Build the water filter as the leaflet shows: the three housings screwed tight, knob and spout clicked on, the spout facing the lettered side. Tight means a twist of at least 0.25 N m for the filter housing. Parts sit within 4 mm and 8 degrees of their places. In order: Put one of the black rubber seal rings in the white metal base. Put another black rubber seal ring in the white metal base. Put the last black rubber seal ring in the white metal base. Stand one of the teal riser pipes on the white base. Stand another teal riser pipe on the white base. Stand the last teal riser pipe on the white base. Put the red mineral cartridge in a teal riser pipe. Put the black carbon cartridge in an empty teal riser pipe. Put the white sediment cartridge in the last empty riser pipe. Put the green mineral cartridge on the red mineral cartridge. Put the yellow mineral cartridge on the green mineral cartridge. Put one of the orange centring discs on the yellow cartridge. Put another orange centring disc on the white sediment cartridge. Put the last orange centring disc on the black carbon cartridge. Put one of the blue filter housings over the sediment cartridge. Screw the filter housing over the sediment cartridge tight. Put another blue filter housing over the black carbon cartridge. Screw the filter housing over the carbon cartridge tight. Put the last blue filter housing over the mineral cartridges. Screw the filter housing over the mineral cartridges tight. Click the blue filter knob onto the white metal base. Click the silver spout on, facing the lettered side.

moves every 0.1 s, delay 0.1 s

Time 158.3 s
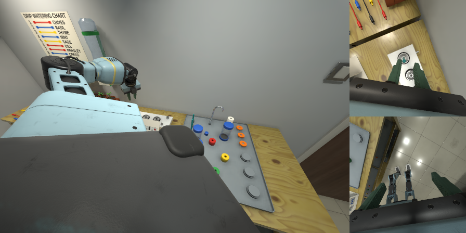C540 R567570213500600500540500408110e593550150 L422606427481594527579499562028e405535342 E566539

L554502490498517499500e506506506
L554504490498517499500e509506509
L553505489497518499500e511506510
L554505489497518499500e514506512
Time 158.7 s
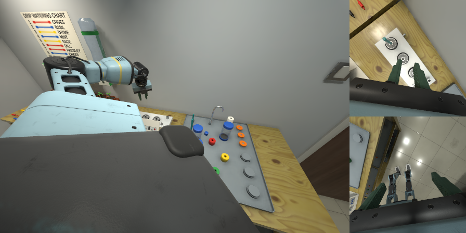C540 R567570213500600500540500408110e593549150 L444605422489595528592499540028e407536344 E566539

L554506488498517499500e515510513
L553505489498517499500
L553505489497517499500
L554506488497517500500
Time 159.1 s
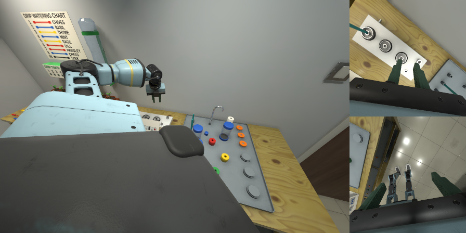C540 R567570213500600500540500408110e593549150 L468607417497596527599499514028e414540350 E566539

L554505488498518500500
L553505488498518500500
L553505488498517500500
L553505488498517500500
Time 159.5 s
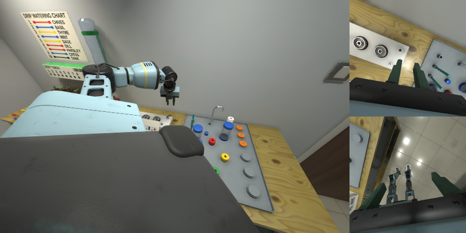C540 R567570213500600500540500408110e593549150 L491609412504597523599499487028e425546357 E566539

L553506489498517501500
L552507489498517501500
L547510489498516500500
L539513491499514500500
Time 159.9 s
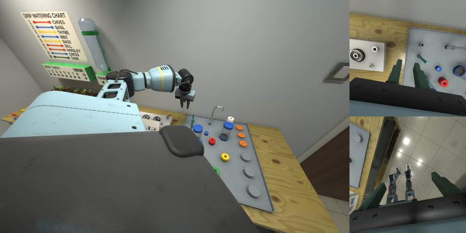C540 R567570213500600500540500408110e593549150 L515612406508598518592499462028e441553362 E566539

L526515494499510501500
L514516497499506501500
L506510499500503500500
hold
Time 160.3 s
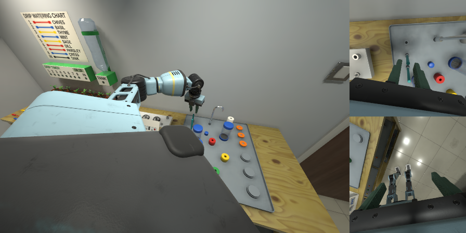C540 R567570213500600500540500408110e593549150 L527619403509599514585499448028e452558363 E566539

L500500499
hold
L500502500
L500511500e501499500
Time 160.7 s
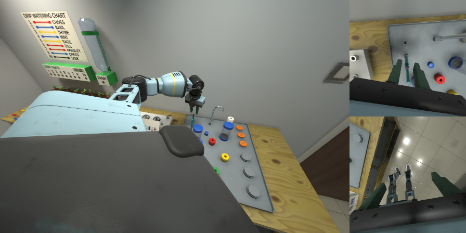C540 R567570213500600500540500408110e593549150 L527619403510598515585499447028e452558363 E566539

L499521500
L500525500
L500526500500501500500
L499520500
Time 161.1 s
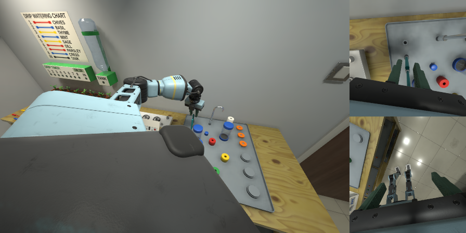C540 R567570213500600500540500408110e593550150 L528627403510598515585499447028e453560363 E566539

L499513500
L500507500
hold
hold
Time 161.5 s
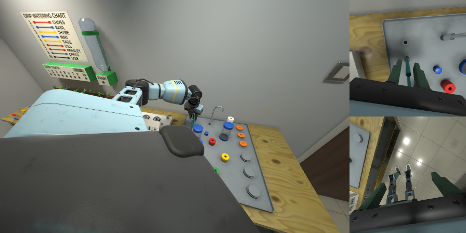C540 R567570213500600500540500408110e593550150 L527634403510598515584499446028e454562363 E566539

L500500500499500500478
hold
hold
hold
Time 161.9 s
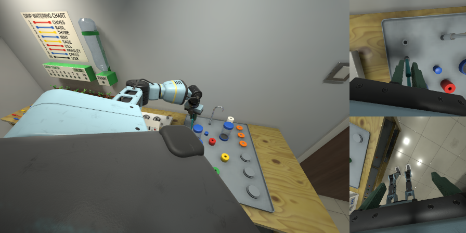C540 R567570213500600500540500408110e593550150 L527634403510599514584499446012e454562363 E566539

hold
hold
L500497500
L500493500
L500486500
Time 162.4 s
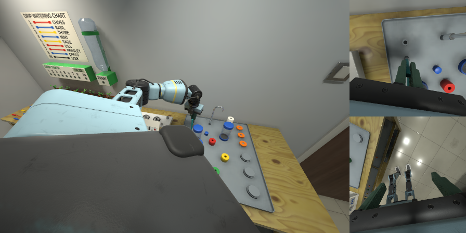C540 R567570213500600500540500408110e593550150 L527633403510599514584499446009e454562363 E566539

L500479500
L498471501500498500500
L493467502500496500500
L480472504500494500500
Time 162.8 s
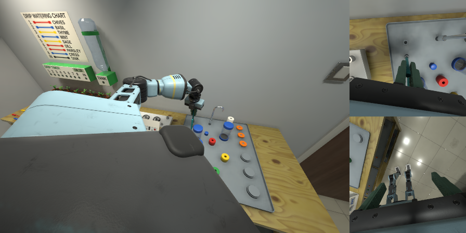C540 R567570213500600500540500408110e593550150 L527622403510598514586499448009e452559363 E566539

L466480507500491500500
L455488509500488500500
L450493510500487500500
L449497511500488500500
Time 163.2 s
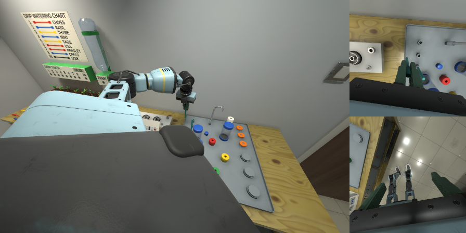C540 R567570213500600500540500408110e593550150 L511614407508598516592499462009e441553362 E566539

L449498511499488500500
L449498510499488501500
L449498510500488501500e472487487
L448499510500487500500
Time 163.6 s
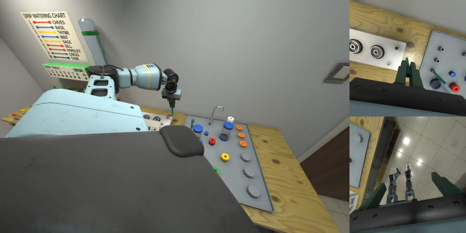C540 R567570213500600500540500408110e593550150 L488613411504599517598499479009e427546357 E566539

L449498510500487500500
L448498511500488500500
L449498510499488500500
L449499510500487500500
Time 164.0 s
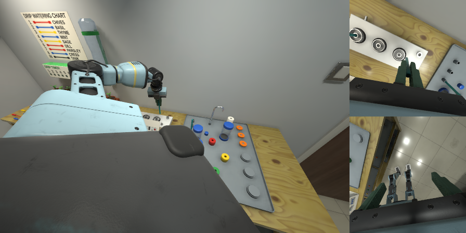C540 R567570213500600500540500408110e593549150 L466613416501599517600499498009e416540351 E566539

L450501510500488500500e486497490
L455504509500489500500
L462508508500490500500
L474512505500493501500
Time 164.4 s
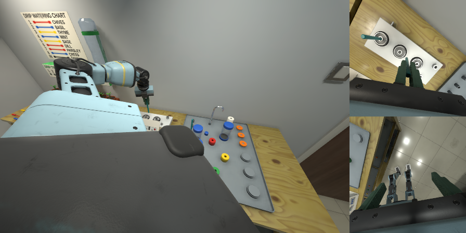C540 R567570213500600500540500408110e593549150 L445614420499599517599499516009e410538347 E566539

L486513503500496501500
L495509501500498500500
L498503500
hold
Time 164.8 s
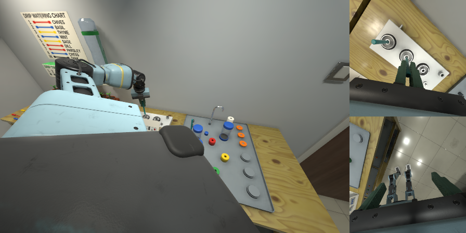C540 R567570213500600500540500408110e593549150 L439618422497599516598499522009e410538346 E566539

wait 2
L500503500
L500505500
L501506500
L501506500
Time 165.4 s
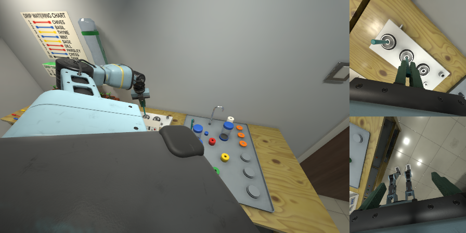C540 R567570213500600500540500408110e593549150 L439619422497599517598499522009e410538347 E566539

L500506499
L500505500
L500505500
L500505500
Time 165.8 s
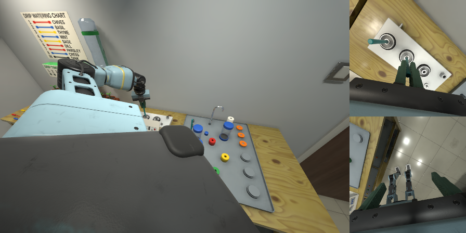C540 R567570213500600500540500408110e593549150 L439621422497599517598499522009e410539347 E566539

L500505500
L500505500
L500505500
L500504500
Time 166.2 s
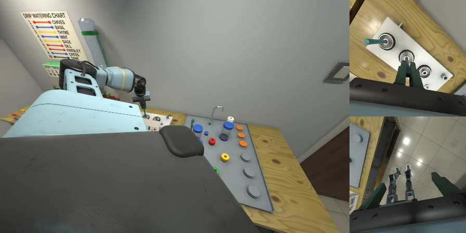C540 R567570213500600500540500408110e593549150 L439624422497599516598499522009e411539348 E566539

L500504500
L500505500
L500505500
hold
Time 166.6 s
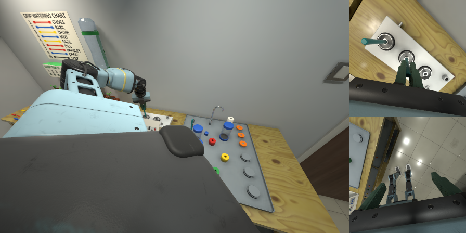C540 R567570213500600500540500408110e593549150 L439626422497599517598499522009e412540348 E566539

hold
L500500500500500500515
hold
hold
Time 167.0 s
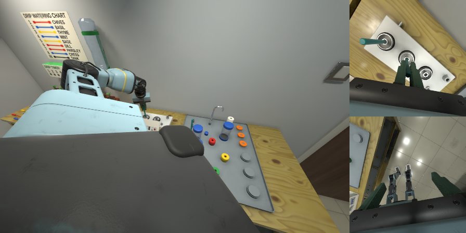C540 R567570213500600500540500408110e593549150 L439626422497599517598499522017e412540348 E566539

hold
hold
hold
hold
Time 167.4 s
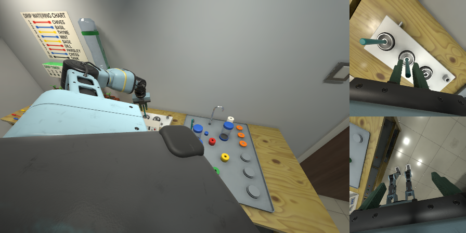C540 R567570213500600500540500408110e593549150 L439626422497599516598499522024e412540348 E566539

hold
hold
hold
L500486500
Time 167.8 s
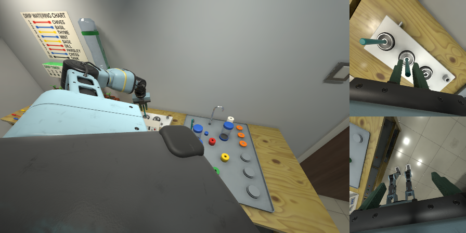C540 R567570213500600500540500408110e593549150 L439626422497599516598499522024e412540348 E566539

L500471500
L499461500e490493491
L502459499
L510465496
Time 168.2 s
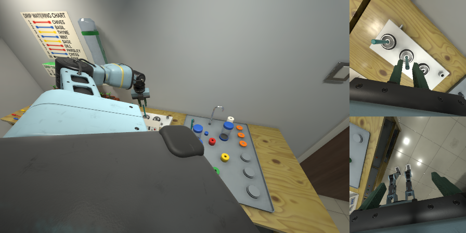C540 R567570213500600500540500408110e593549150 L439616422497599517598499522024e409538346 E566539

L521476492499500500504
L535487487497500500500
L547497483
L552504481497500499500
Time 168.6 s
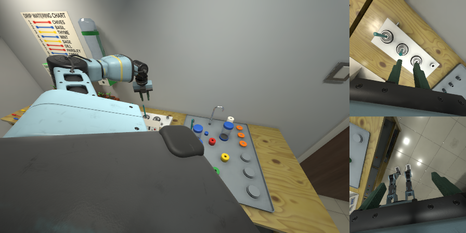C540 R567570213500600500540500408110e593549150 L448604418498599515598499522028e409535346 E566539

L552506480497500499500
L552507480497500499500e519514515
L552507481497500499500e522517516
L552507481497500499500
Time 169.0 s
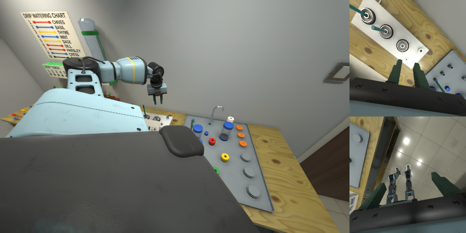C540 R567570213500600500540500408110e593549150 L471606409498599511598499522028e416539351 E566539

L551507481497500500500
L552507480497500499500
L552508480497500499500
L551508481
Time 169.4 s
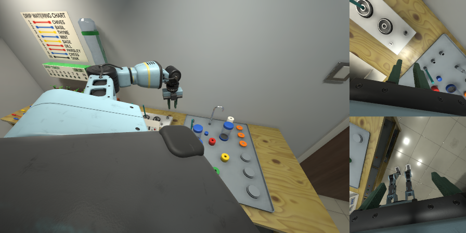C540 R567570213500600500540500408110e593549150 L494609401499600506598499522028e428546358 E566539

L550509482498500499500
L546512483497500499500
L539514485
L526516490498500499500
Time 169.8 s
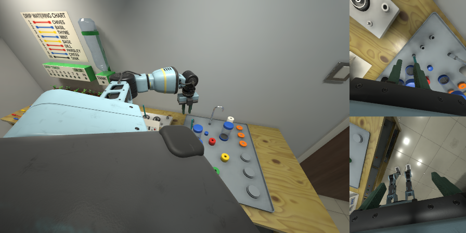C540 R567570213500600500540500408110e593549150 L515614392500600502598500522028e444555363 E566539

L514517495
L506511498
L501504499
hold
